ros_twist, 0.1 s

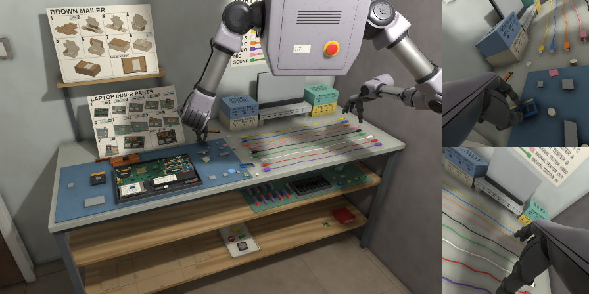R 320 -370 173, 0 0 -100, 97 25 0, 96, tips 15 -12 123, 26 105 124, 5 106 125, -16 106 122, -40 102 103. L 356 364 31, -1 0 -100, -88 48 1, 3, tips 14 -35 124, 22 -61 125, 5 -44 68, -11 -40 60, -27 -38 55. Base. Camera -1025 301 814, 86 -2 -52, -2 -100 0

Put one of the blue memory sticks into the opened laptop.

right_twist: {linear: {x: 0.000, y: 0.000, z: 0.000}, angular: {x: 0.00, y: 0.00, z: 0.00}}
right_gripper: {position: 0.096}
right_thumb: {thumb_x: 0.000, thumb_y: 0.000, thumb_z: 0.000}
right_index: {index_x: 0.000, index_y: 0.000, index_z: 0.000}
right_middle: {middle_x: 0.000, middle_y: 0.000, middle_z: 0.000}
right_ring: {ring_x: 0.000, ring_y: 0.000, ring_z: 0.000}
right_little: {little_x: 0.000, little_y: 0.000, little_z: 0.000}
left_twist: {linear: {x: -0.003, y: -0.001, z: 0.068}, angular: {x: 0.00, y: 0.00, z: 0.00}}
left_gripper: {position: 0.000}
left_thumb: {thumb_x: 0.000, thumb_y: 0.000, thumb_z: 0.000}
left_index: {index_x: 0.000, index_y: 0.000, index_z: 0.000}
left_middle: {middle_x: 0.000, middle_y: 0.000, middle_z: 0.000}
left_ring: {ring_x: 0.000, ring_y: 0.000, ring_z: 0.000}
left_little: {little_x: 0.000, little_y: 0.000, little_z: 0.000}
cmd_vel: {linear: {x: 0.000, y: 0.000}, angular: {z: 0.00}}
